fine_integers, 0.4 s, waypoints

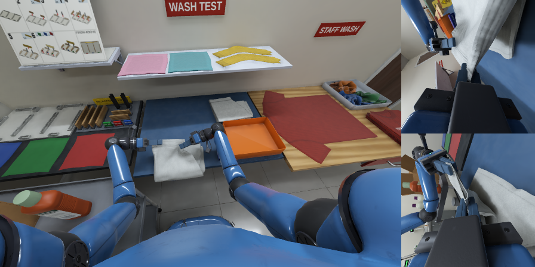R 535 53 875, -12 90 -42, 54 -30 -79, 8. L 562 180 894, 20 -91 -36, 51 41 -75, 9. Base. Head -6 52. Camera 105 -8 1532, 61 -7 -79, -11 -99 0
53467,5285,87488,-19116,-6393,-2476,804,56211,17969,89441,4690,22206,-14100,924,0,0,0,-1058,9064

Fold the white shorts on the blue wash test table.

56054,5107,84349,-19466,-4776,-1403,694,59176,18253,85914,3155,23361,-14614,532,-9,-6,0,-1047,9077
